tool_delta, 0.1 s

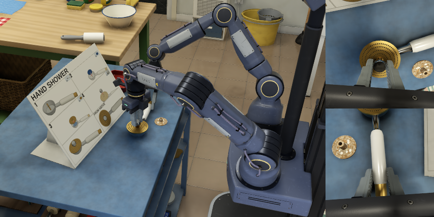R -48 1012 1408, -13 85 -51, -97 0 25, 26. L -87 972 1256, 0 100 0, 62 0 78, 24. Base. Camera 1030, 1 59 81, 100 -1 0

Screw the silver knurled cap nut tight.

R500500500500500500474 L500500501500500500511 B500500500
